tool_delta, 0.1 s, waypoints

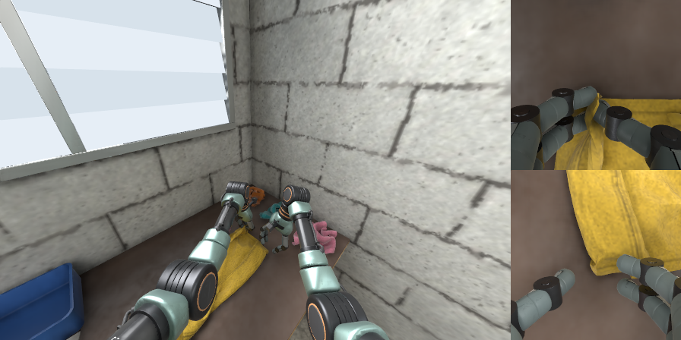R 57 568 446, -34 94 -8, -67 -18 72, 36, tips 0 -27 145, 12 26 147, -12 26 147. L -40 585 551, 10 98 20, 71 7 -70, 0, tips 0 3 142, 12 -7 145, -12 -7 144. Base. Head 0 28. Camera 621, 0 47 88, 100 0 0

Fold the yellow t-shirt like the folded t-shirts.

R501493500495499499501t500500500i500500500m500500500 L498513503496498500500t500479486i500520489m500518491 B500501500 E500501
